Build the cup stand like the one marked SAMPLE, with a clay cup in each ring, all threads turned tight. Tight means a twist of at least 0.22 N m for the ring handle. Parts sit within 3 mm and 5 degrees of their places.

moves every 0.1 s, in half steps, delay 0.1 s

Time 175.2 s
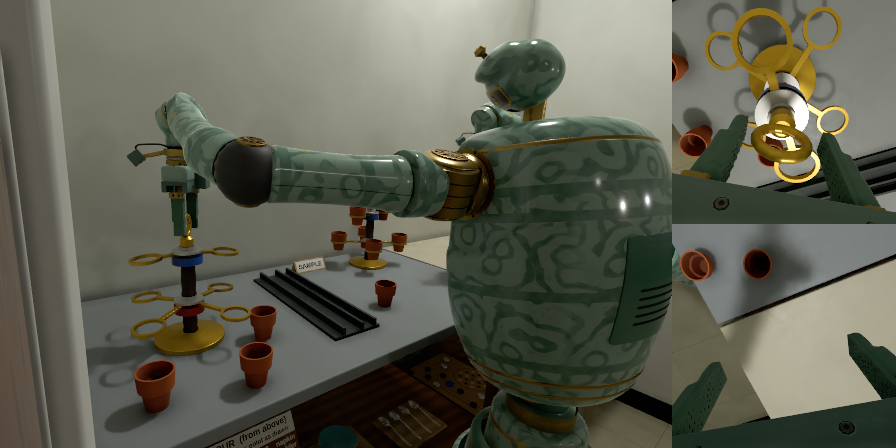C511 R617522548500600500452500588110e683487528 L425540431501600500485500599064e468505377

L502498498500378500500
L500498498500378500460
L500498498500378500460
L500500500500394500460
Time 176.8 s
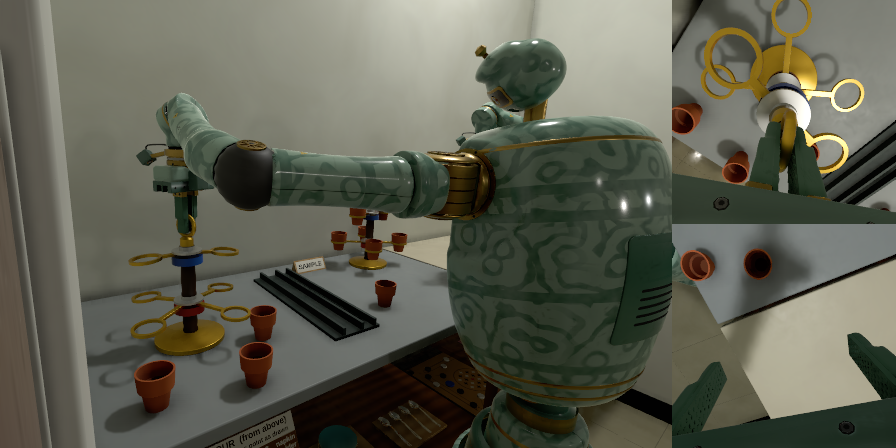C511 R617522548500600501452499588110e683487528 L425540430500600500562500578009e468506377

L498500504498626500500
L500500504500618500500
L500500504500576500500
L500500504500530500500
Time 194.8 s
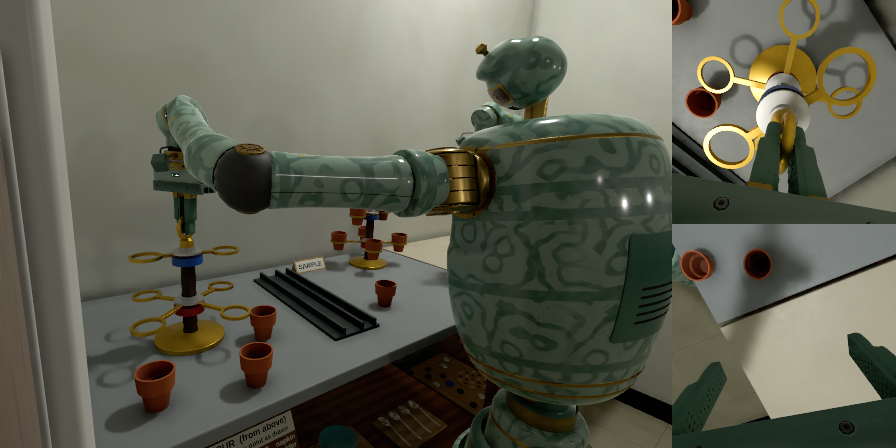C511 R617522548500600500452499588110e683487528 L424541430500600499409500542009e468507377

L500500500500608500500e500496496
L500500500500610500500
L500500500498608500500
L500500500498608502500
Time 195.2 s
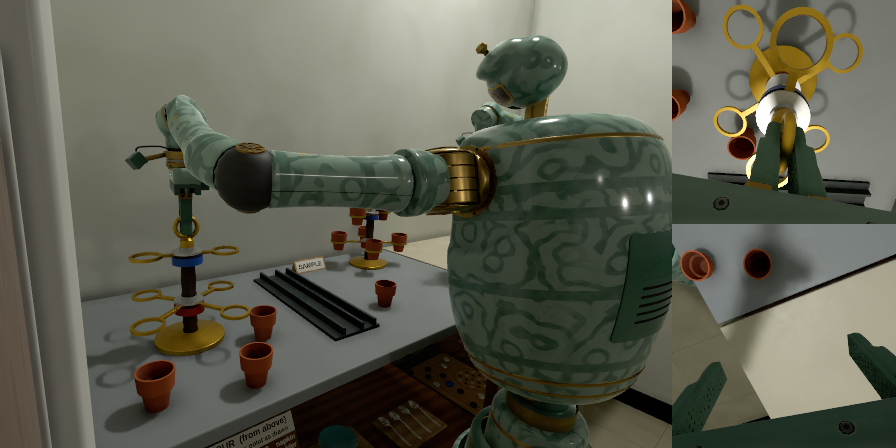C511 R617522548500600500452499588110e683487528 L424541430500600500473500596009e468507377

L500500500498610502500
L500500500500608500500
L502500500500608500500
L502500500498608500500
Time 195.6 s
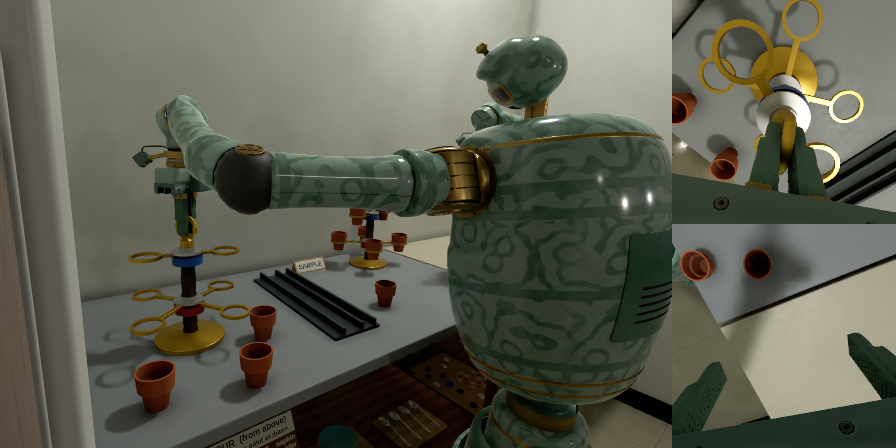C511 R617522548500600500452499588110e683487528 L424541431500600500539501592009e468507377

L500500500498600500500
L500500500500564500500
L500500500500526500500
hold
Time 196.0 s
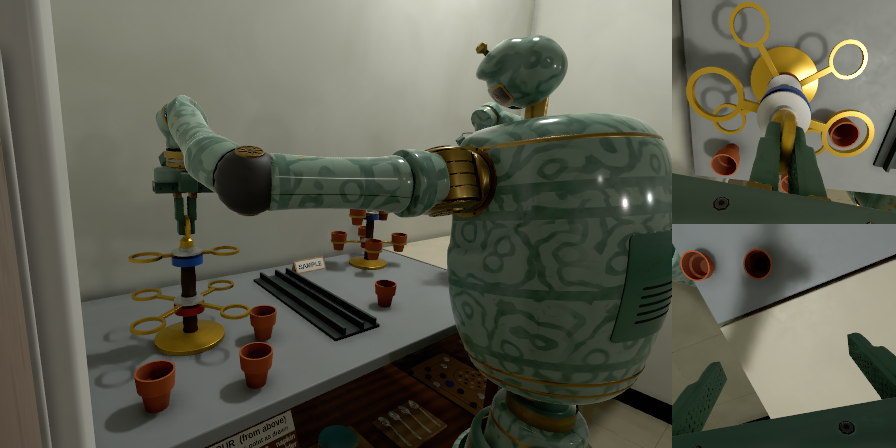C511 R617522548500600500452499588110e683487528 L424541431500600499588500548009e468508378

hold
L500500500500450500540
L500500500502400500540
L500500500502376500540
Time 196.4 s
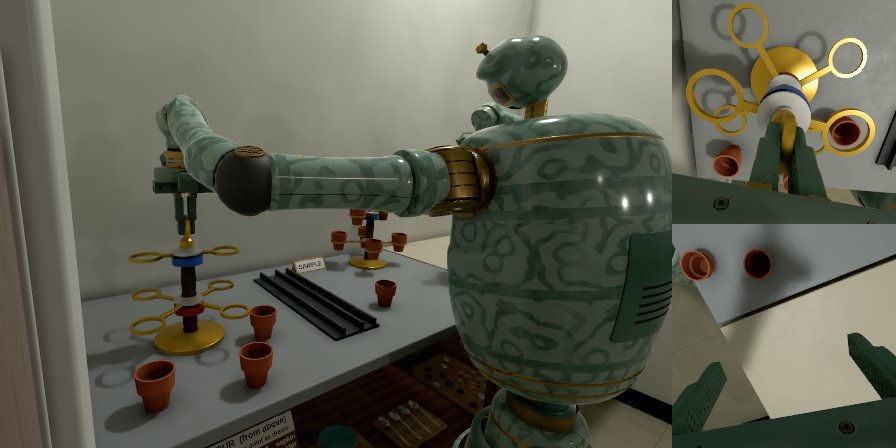C511 R617522548500600500452499588110e683487528 L424541431500600499575501566035e468508377

L502500498500376500516
L502498498500376500500
L500498500502374500500
L500498500502374500500
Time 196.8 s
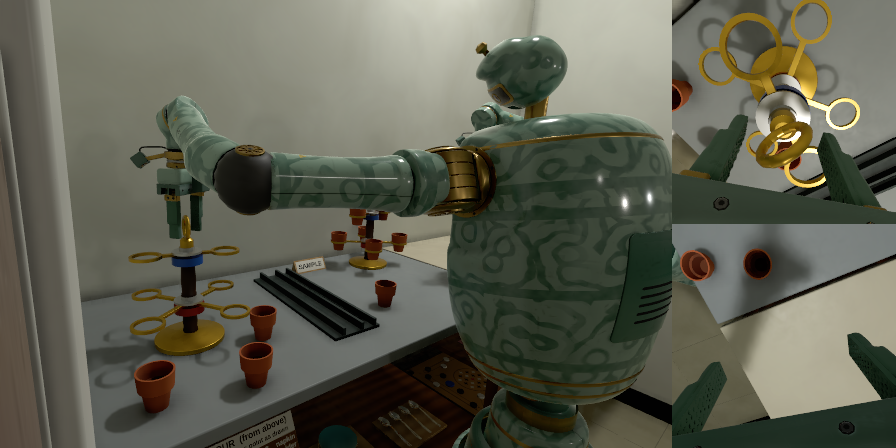C511 R617522548500600500452499588110e683487528 L425541431500600499507501600064e468507377

L500500498502374500500
L502500498500374500500
L502498500502374500500
L502498502502376500500
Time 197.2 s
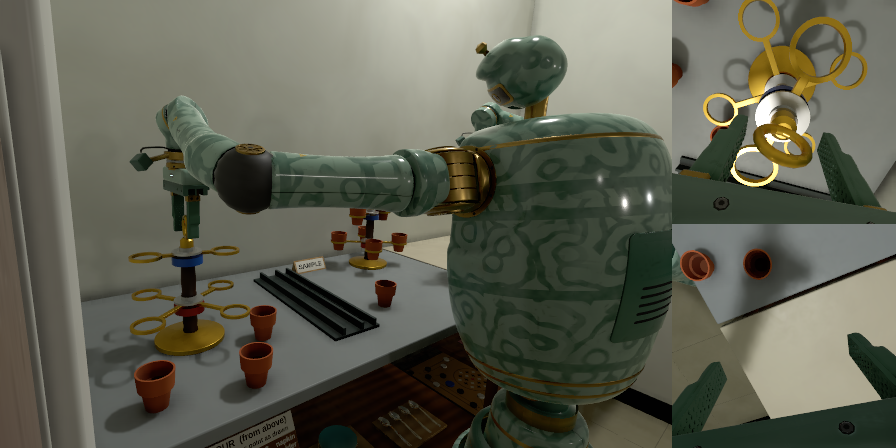C511 R617522548500600500452499588110e683487528 L424541430499600499419500559064e468507377

L500500500502374498460
L500500500502374498460
L500500500502384500460
L502498498500426500474
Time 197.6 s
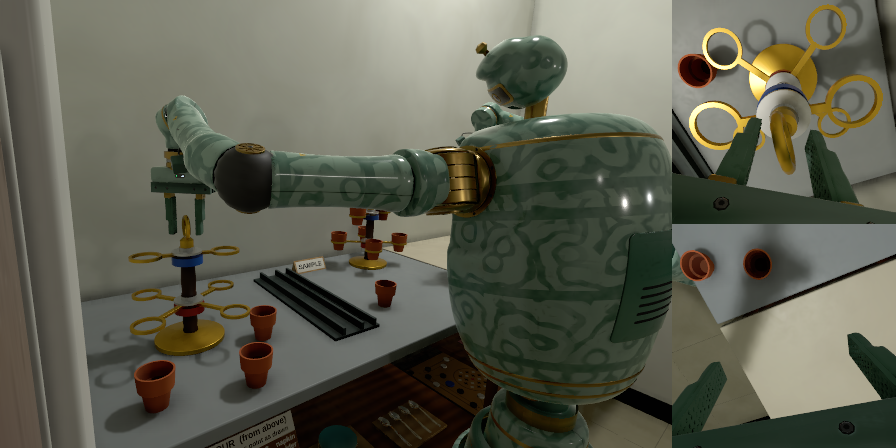C511 R617522548500600500452499588110e683487528 L424541431500600500401500484026e468507377

L502498498500470500500
hold
hold
hold
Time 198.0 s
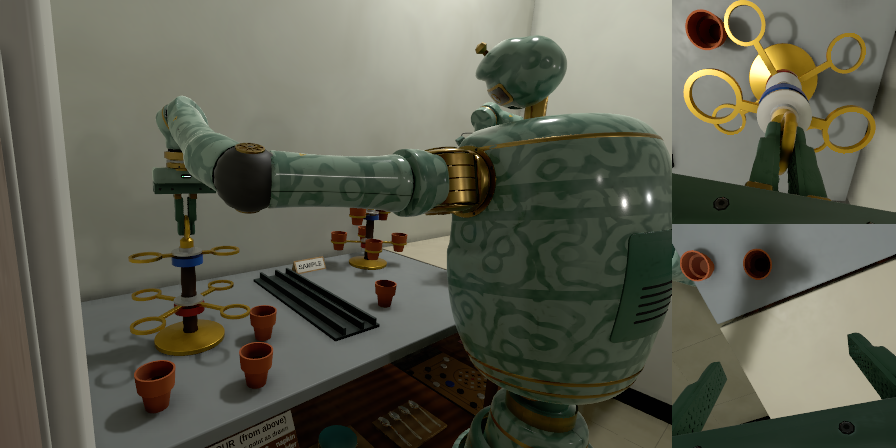C511 R617522548500600500452500588110e683487528 L424541431500600499412500453009e468507377

hold
L500498498500546500504
L500498498498590500500
L500498498498612500500
L500498498498614500500
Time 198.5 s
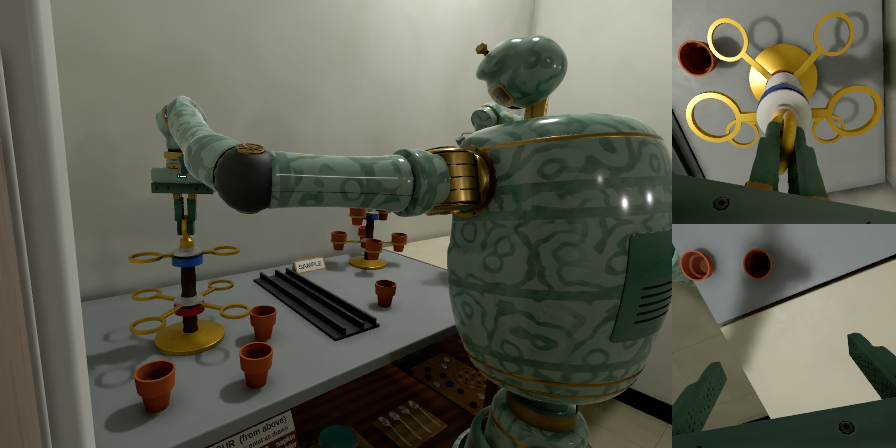C511 R617522548500600500452500588110e683487528 L424541431500600499400500501009e468507377

L500498498500616500500
L500498498500606500500
L500498498500568500500
L500498498500528502500
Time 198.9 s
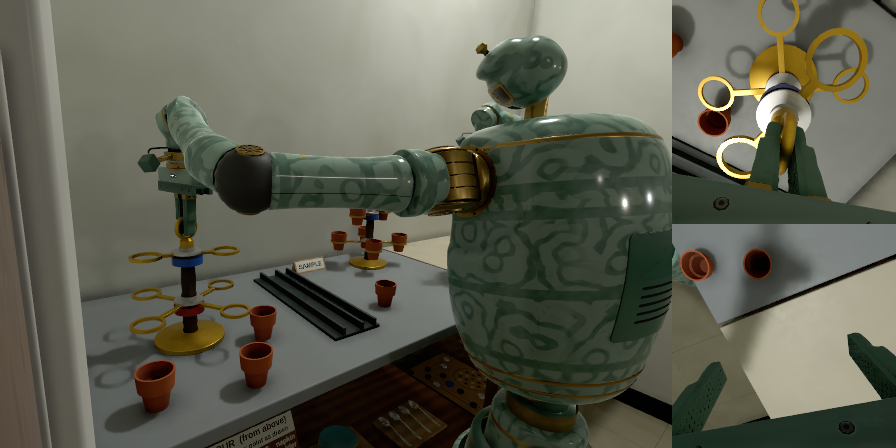C511 R617522548500600500452499588110e683487528 L425541431500600500422500563009e468507377

hold
L500498498500500500500
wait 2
L500498498500538500500
L498498500498576500500
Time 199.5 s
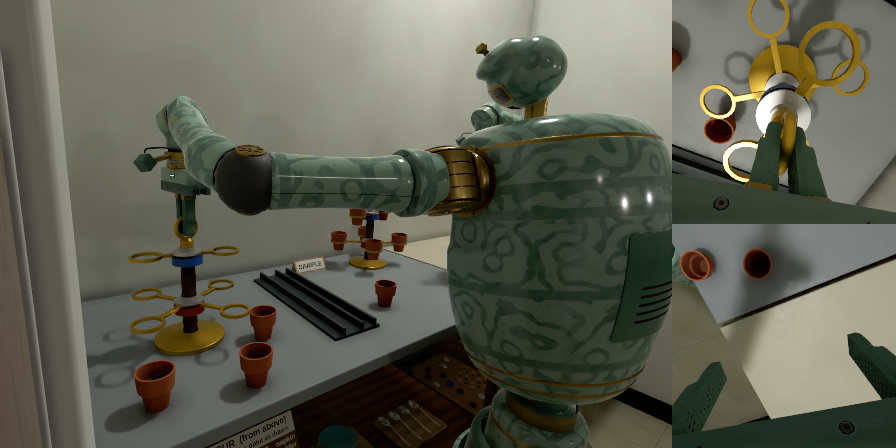C511 R617522548500600500452500588110e683487528 L425541431500600500427500569009e468508377

L498498500498596500500
L498498500498592500500
L498498500500560500500
hold
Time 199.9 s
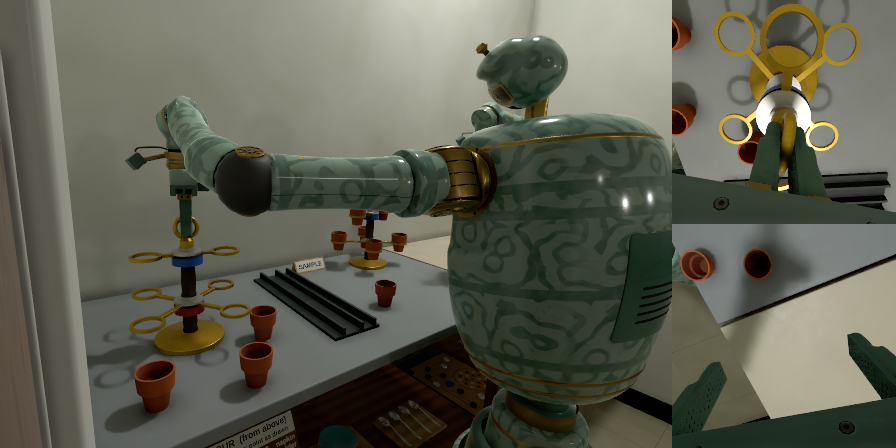C511 R617522548500600500452499588110e683487528 L425541431500600499476501597009e468508378

hold
hold
L498498500500538500500
L500498500500578500500
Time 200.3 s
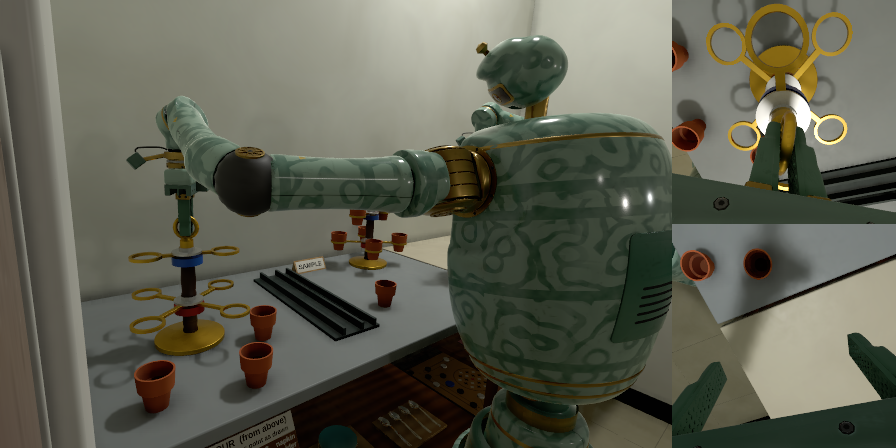C511 R617522548500600500452499588110e683487528 L425541431500600499486501599009e468508378

L500498500500598502500
L498498502500592502500
L498498502498558500500
L500498502500524500500
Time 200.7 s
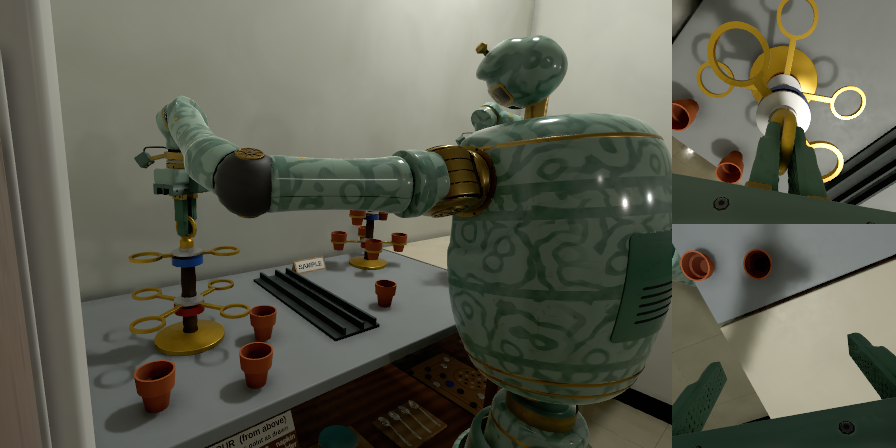C511 R617522548500600500452499588110e683487528 L425541431500600500549500587009e468509378

L500498502
hold
L500498502500508500500
L500498502500540500500
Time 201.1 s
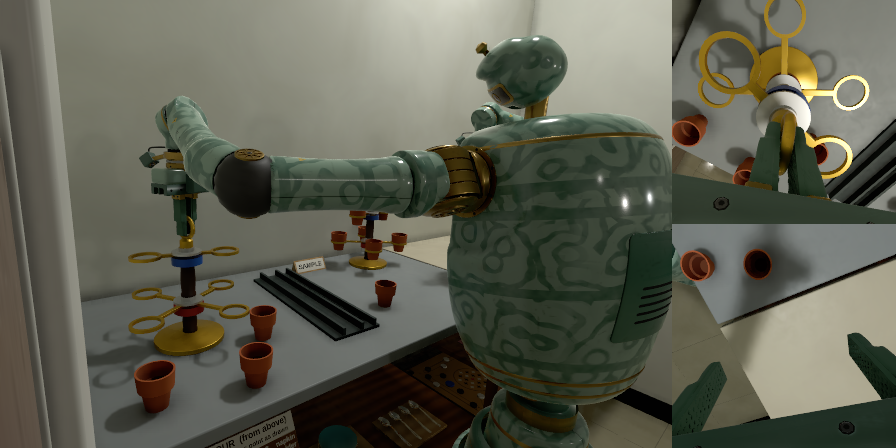C511 R617522548500600500452499588110e683487528 L424541430500600500553500585009e468509378

L502498502498574500500
L502498502498594500500
L502498504500592500500
L502498504500560500500
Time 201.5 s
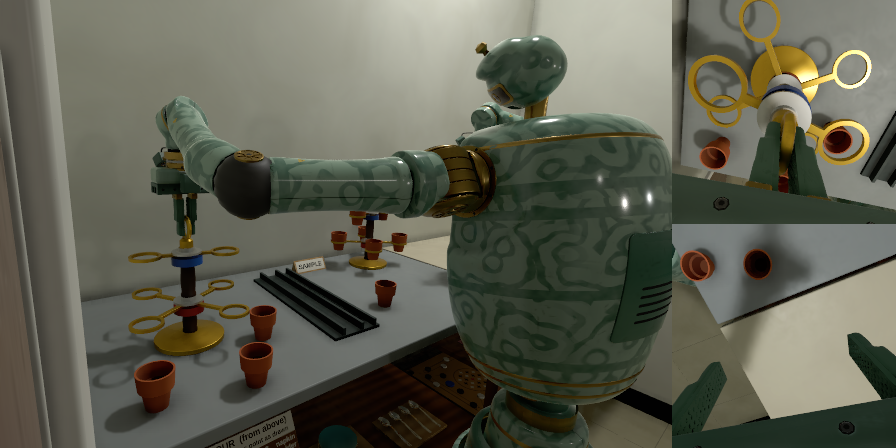C511 R617522548500600500452499588110e683487528 L424541430500600499583501555009e468509378

L502498504500526500500
L502498502500508500504
hold
hold
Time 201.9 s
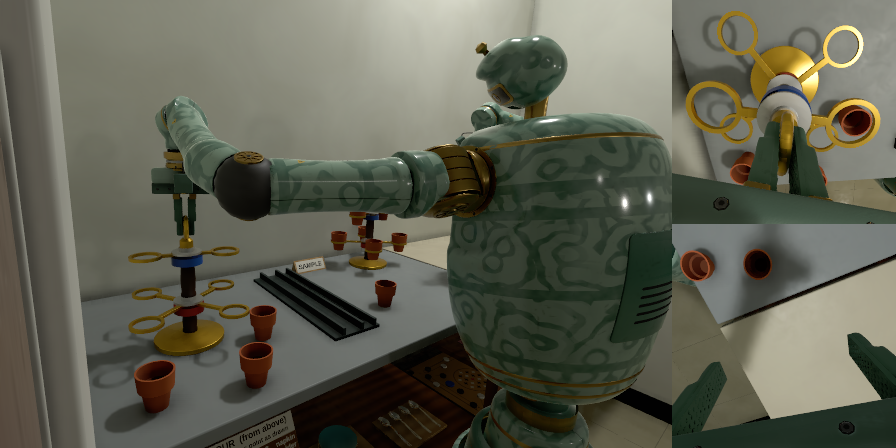C511 R617522548500600500452499588110e683487528 L424541430500600499595500532010e468510378

hold
hold
L504498502500528500500
L504498502500552500500
L504498502500542500504
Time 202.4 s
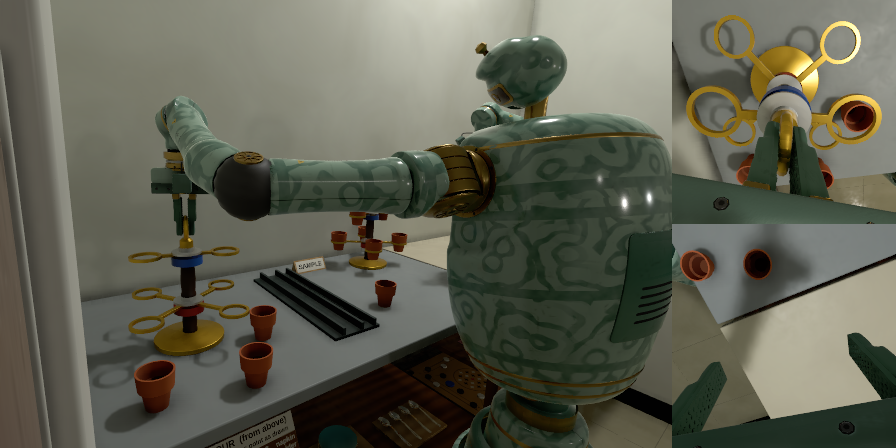C511 R617522548500600500452500588110e683487528 L424541430500600500598500521011e468510378

L504498502500520500500
hold
hold
L504498502500502500504
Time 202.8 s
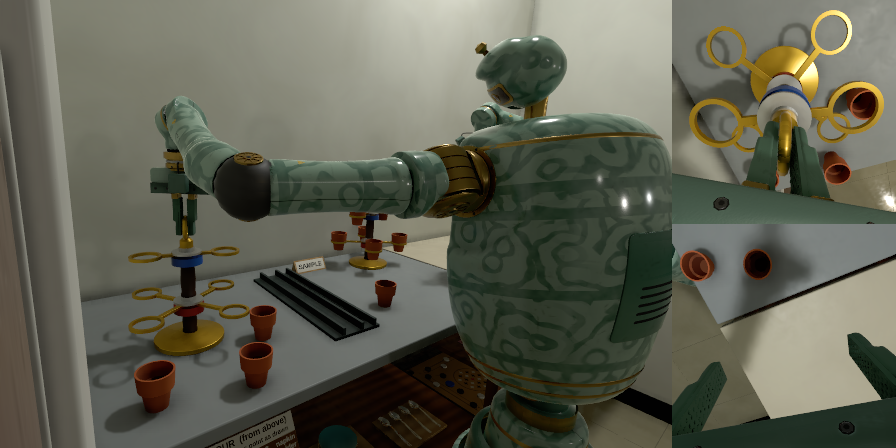C511 R617522548500600500452500588110e683487528 L424541430500600500600500508012e468510378

hold
hold
L504498502500502500533
hold
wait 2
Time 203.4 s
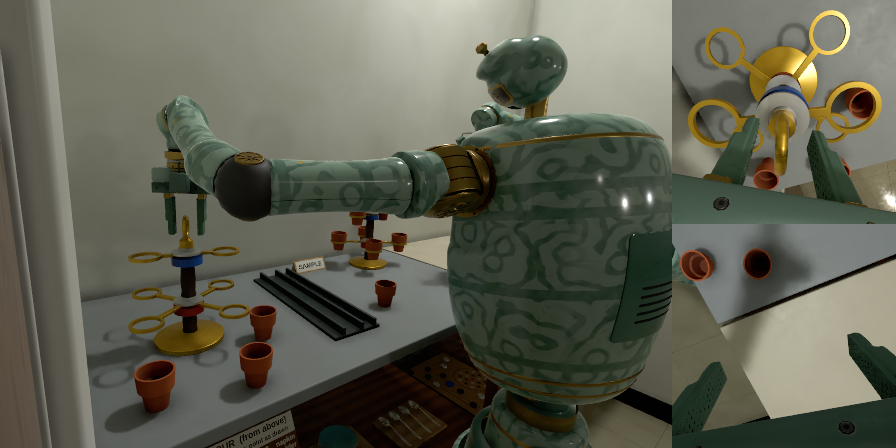C511 R617522548500600500452499588110e683487528 L425541431500600500600500508045e468510378

L500498500
L500486500
L502472500
L502446498500498500500
L508426501500492500500
